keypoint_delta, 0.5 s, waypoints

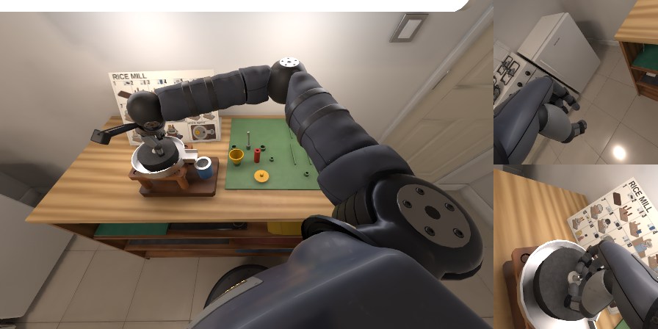R -293 395 371, 0 100 0, -70 0 71, 11, tips 17 28 107, 18 63 108, 6 44 64, -10 42 57, -22 41 52. L -555 353 -145, 0 100 1, 88 0 -47, 10, tips 15 -29 124, 15 -64 126, 7 -44 74, -10 -40 66, -21 -40 60. Base. Head -34 52. Camera 552, 0 78 62, 100 0 0

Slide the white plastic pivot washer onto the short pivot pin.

R500500500509500491491500510t499491500i498511500m500499505r500500503l500500502 L500500500504500498496500502t500500500i501500500m500500500r500500500l500500499 B500500500
